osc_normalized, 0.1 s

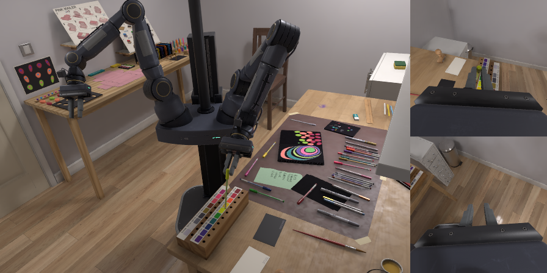R 314 -480 347, 60 2 -80, 3 -100 0, 24. L 521 126 207, 85 -30 -43, -33 -94 0, 10. Base. Camera 1304 171 820, -85 -12 -51, -8 99 -10

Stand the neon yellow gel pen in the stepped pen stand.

[-0.002, -0.001, 0.000, 0.000, 0.000, 0.000, 0.56, 0.001, 0.003, -0.015, 0.000, 0.000, 0.000, 0.99, 0.000, 0.000, 0.000]
